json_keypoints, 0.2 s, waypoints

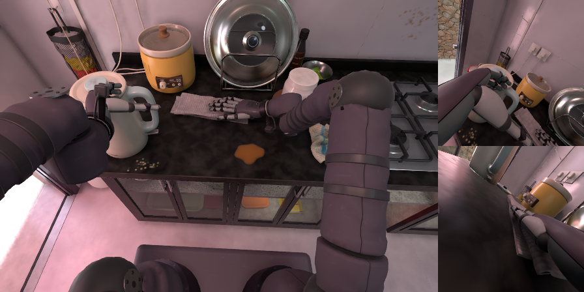R 668 -32 751, 12 34 -93, 31 88 36, 32, tips 61 119 83, 27 160 109, 4 172 115, -18 162 110, -42 137 93. L 465 229 1076, 77 -43 -47, -49 -87 0, 114, tips 15 24 137, 21 -109 141, 4 -109 141, -13 -110 136, -28 -111 118. Camera 45 4 1467, 59 3 -81, 5 -100 0
{"right": {"points": [654.1, -72.6, 862.8, 660.2, -55.0, 741.4, 676.6, -9.0, 760.1], "thumb": [61.0, 118.5, 82.9], "index": [26.7, 159.9, 108.9], "middle": [4.0, 171.6, 114.7], "ring": [-18.4, 161.9, 110.0], "little": [-41.8, 137.0, 93.2]}, "left": {"points": [373.1, 281.0, 1132.7, 431.9, 170.6, 1075.6, 498.2, 287.3, 1076.1], "thumb": [15.1, 24.4, 137.4], "index": [21.1, -109.3, 140.6], "middle": [4.0, -109.3, 140.5], "ring": [-12.6, -110.0, 135.9], "little": [-28.0, -111.1, 118.1]}}

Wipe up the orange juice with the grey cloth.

{"right": {"points": [624.0, -100.4, 861.4, 628.7, -82.9, 740.1, 643.0, -37.9, 757.6], "thumb": [61.1, 118.7, 83.1], "index": [27.0, 158.8, 111.0], "middle": [4.1, 168.8, 118.2], "ring": [-18.4, 160.9, 112.0], "little": [-41.7, 136.5, 95.4]}, "left": {"points": [372.8, 280.9, 1132.8, 431.6, 170.5, 1075.8, 498.0, 287.1, 1076.3]}}
